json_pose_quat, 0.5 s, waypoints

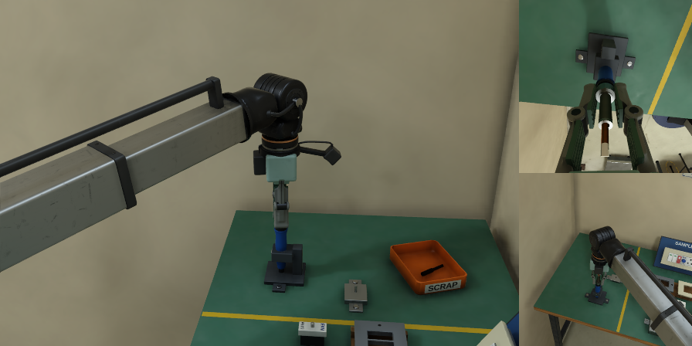R 692 -545 931, 0 0 -100, -99 -17 0, 20. Camera -247 -640 1459, 90 13 -42, 13 -99 -3
{"arm": {"position": [0.692, -0.545, 0.931], "rotation": [0.001, -0.765, 0.644, 0.001], "gripper": 0.020}}

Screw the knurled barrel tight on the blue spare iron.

{"arm": {"rotation": [0.002, -0.227, 0.974, 0.000], "gripper": 0.000}}
